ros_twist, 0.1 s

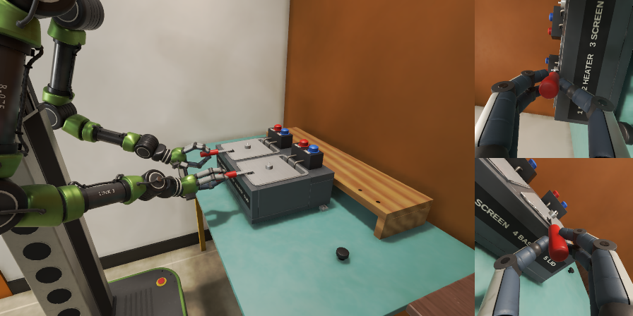R 428 -99 906, 100 -2 6, -6 -58 81, 11, tips 0 -13 144, 12 15 145, -12 15 146. L 425 104 907, 95 -28 10, 10 -2 -99, 11, tips 0 13 144, 12 -16 146, -12 -15 146. Base. Camera 230 -802 1321, 30 85 -43, 94 -35 -3

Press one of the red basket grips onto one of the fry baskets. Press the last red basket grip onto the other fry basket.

right_twist: {linear: {x: 0.030, y: 0.001, z: 0.002}, angular: {x: 0.00, y: 0.00, z: 0.00}}
right_gripper: {position: 0.000}
right_thumb: {thumb_x: 0.000, thumb_y: 0.000, thumb_z: 0.000}
right_index: {index_x: 0.000, index_y: 0.000, index_z: 0.000}
right_middle: {middle_x: 0.000, middle_y: 0.000, middle_z: 0.000}
left_twist: {linear: {x: 0.032, y: 0.001, z: 0.007}, angular: {x: 0.00, y: 0.00, z: 0.00}}
left_gripper: {position: 0.000}
left_thumb: {thumb_x: 0.000, thumb_y: 0.000, thumb_z: 0.000}
left_index: {index_x: 0.000, index_y: 0.000, index_z: 0.000}
left_middle: {middle_x: 0.000, middle_y: 0.000, middle_z: 0.000}
cmd_vel: {linear: {x: -0.004, y: 0.001}, angular: {z: 0.00}}
